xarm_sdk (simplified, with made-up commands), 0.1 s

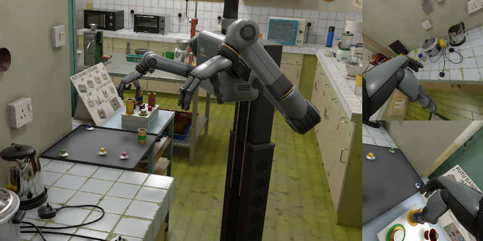R 309 -522 184, 1 -1 -100, 99 -15 1, 56, tips 16 10 123, 27 83 125, 6 83 125, -13 40 66. L 382 470 457, 0 0 -100, -100 0 0, 96, tips 17 13 122, 29 -106 123, 6 -107 125, -18 -107 121. Base. Camera 879 1476 791, -38 -87 -33, -92 38 5
right.set_servo_cartesian([308.7, -521.7, 184.0, 179.6, 0.3, 81.6])
right.set_gripper_position(497)
right.move_thumb(16.3, 10.2, 123.3)
right.move_index(26.8, 82.7, 124.8)
right.move_middle(5.6, 82.9, 124.6)
right.move_ring(-13.1, 40.3, 66.4)
left.set_servo_cartesian([381.6, 470.2, 457.0, 180.0, 0.0, -90.0])
left.set_gripper_position(850)
left.move_thumb(16.9, 12.6, 122.0)
left.move_index(29.1, -106.0, 123.5)
left.move_middle(5.6, -106.9, 124.6)
left.move_ring(-18.0, -107.0, 121.0)
base.move(0.0, 0.0, 0.0)

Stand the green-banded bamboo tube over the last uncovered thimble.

right.set_servo_cartesian([311.3, -485.7, 177.4, 179.6, 0.1, 90.6])
right.set_gripper_position(503)
right.move_thumb(16.4, 9.7, 123.3)
right.move_index(26.8, 82.9, 124.8)
right.move_middle(5.6, 83.0, 124.6)
right.move_ring(-13.2, 40.3, 66.5)
left.set_servo_cartesian([381.3, 470.7, 456.9, 180.0, 0.0, -90.0])
base.move(0.1, 0.0, 0.0)
